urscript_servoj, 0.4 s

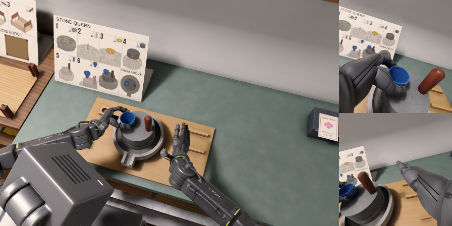R joints 29 49 -64 120 -6 -48 129, 491 -82 177, 34 72 -60, 90 -43 0, 25, tips 47 87 63, 23 120 81, 4 129 86, -15 122 82, -34 103 72. L joints 27 44 -58 110 -3 -38 125, 535 87 166, 35 -75 -55, -91 -42 0, 49, tips 13 -8 105, 20 -71 106, 5 -70 105, -8 -36 47, -18 -35 43. Torso joints 854. Base. Camera -14 -215 1219, 50 13 -85, 28 -96 2
servoj([0.5037, 0.8506, -1.1205, 2.0987, -0.1056, -0.8342, 2.2602]) # right
rq_move(176) # right
set_thumb([0.047, 0.087, 0.063]) # right
set_index([0.023, 0.120, 0.081]) # right
set_middle([0.004, 0.129, 0.086]) # right
set_ring([-0.015, 0.122, 0.082]) # right
set_little([-0.034, 0.103, 0.072]) # right
servoj([0.4702, 0.7712, -1.0050, 1.9135, -0.0559, -0.6557, 2.1846]) # left
rq_move(99) # left
set_thumb([0.013, -0.008, 0.105]) # left
set_index([0.020, -0.071, 0.106]) # left
set_middle([0.005, -0.070, 0.105]) # left
set_ring([-0.008, -0.036, 0.047]) # left
set_little([-0.018, -0.035, 0.043]) # left
set_torso([0.854])
set_base([0.000, 0.000, 0.0000])

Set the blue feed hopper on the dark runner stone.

servoj([0.5040, 0.8503, -1.1204, 2.0978, -0.1054, -0.8336, 2.2603]) # right
rq_move(178) # right
set_ring([-0.014, 0.121, 0.082]) # right
servoj([0.4630, 0.7661, -1.0030, 1.9018, -0.0635, -0.6466, 2.1858]) # left
rq_move(146) # left
set_thumb([0.013, -0.021, 0.103]) # left
set_index([0.020, -0.066, 0.106]) # left
set_middle([0.005, -0.064, 0.104]) # left
set_base([0.000, 0.000, 0.0001])
